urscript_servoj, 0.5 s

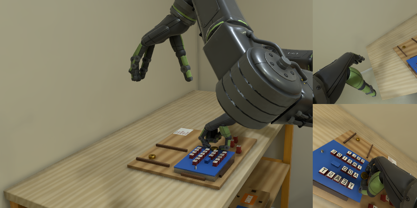R joints 90 42 -110 130 37 -76 109, 418 -106 36, 2 13 -99, 99 -11 1, 16, tips 16 25 107, 18 68 107, 6 43 72, -10 40 64, -22 39 58. L joints 117 57 -73 108 -93 100 -130, 442 253 369, 0 0 -100, -100 0 0, 96, tips 15 12 123, 21 -106 124, 4 -106 125, -13 -107 122, -28 -104 102. Torso joints 417. Base. Camera 147 936 515, 40 -87 -27, -91 -41 -5
servoj([1.5758, 0.7267, -1.9228, 2.2758, 0.6543, -1.3316, 1.9058]) # right
rq_move(214) # right
set_thumb([0.016, 0.025, 0.107]) # right
set_index([0.018, 0.068, 0.107]) # right
set_middle([0.006, 0.043, 0.072]) # right
set_ring([-0.010, 0.040, 0.064]) # right
set_little([-0.022, 0.039, 0.058]) # right
servoj([2.0373, 0.9992, -1.2669, 1.8886, -1.6161, 1.7459, -2.2711]) # left
rq_move(0) # left
set_thumb([0.015, 0.012, 0.123]) # left
set_index([0.021, -0.106, 0.124]) # left
set_middle([0.004, -0.106, 0.125]) # left
set_ring([-0.013, -0.107, 0.122]) # left
set_little([-0.028, -0.104, 0.102]) # left
set_torso([0.417])
set_base([0.000, 0.000, 0.0000])

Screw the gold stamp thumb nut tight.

servoj([1.7621, 0.9072, -2.1710, 2.1755, 0.7642, -0.5176, 1.0297]) # right
rq_move(231) # right
set_thumb([0.017, 0.030, 0.107]) # right
set_index([0.017, 0.067, 0.108]) # right
set_middle([0.006, 0.043, 0.074]) # right
set_ring([-0.010, 0.040, 0.066]) # right
set_little([-0.021, 0.039, 0.059]) # right
servoj([2.0347, 1.0010, -1.2680, 1.8914, -1.6178, 1.7436, -2.2703]) # left
set_torso([0.418])
set_base([0.000, 0.000, -0.0001])
